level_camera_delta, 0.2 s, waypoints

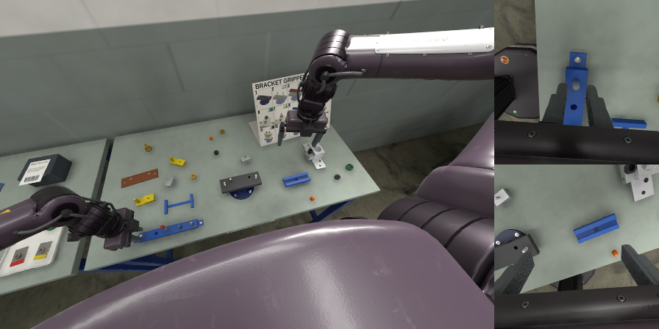R 175 444 378, 0 100 0, 100 0 -4, 110. L -386 623 108, 0 100 0, -25 0 97, 24. Base. Camera 677, 0 84 54, 100 0 0

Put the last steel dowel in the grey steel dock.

R500500500 L500515499500500500500
